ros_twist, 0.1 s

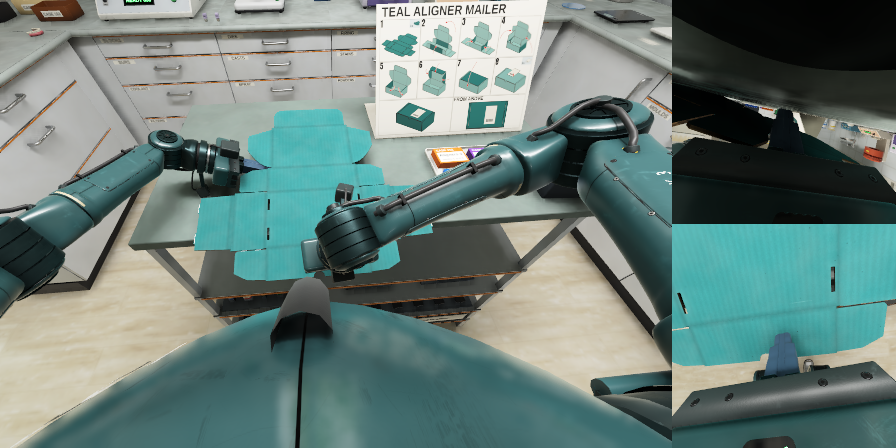R 365 -27 882, 41 4 -91, 9 -100 0, 0. L 607 106 900, 12 -89 -44, 99 14 0, 0. Base. Head -5 52. Camera 104 -7 1324, 61 -5 -79, -9 -100 0

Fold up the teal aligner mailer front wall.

right_twist: {linear: {x: 0.075, y: 0.075, z: 0.121}, angular: {x: 0.15, y: -0.31, z: 0.08}}
right_gripper: {position: 0.000}
left_twist: {linear: {x: 0.000, y: 0.000, z: 0.000}, angular: {x: 0.00, y: 0.00, z: 0.00}}
left_gripper: {position: 0.000}
cmd_vel: {linear: {x: 0.000, y: 0.000}, angular: {z: 0.00}}
head: {pan: 0.00, tilt: 0.00}
